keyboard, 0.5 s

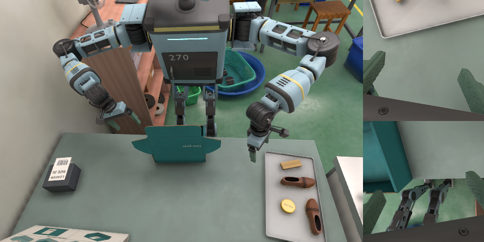R -325 772 589, 34 94 -9, -94 35 4, 110. L 251 794 438, 16 98 -12, -63 1 -78, 100. Base. Camera 1280, -7 79 61, 100 9 0

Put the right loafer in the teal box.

L> d40 f12 s47 k1 q20 l1
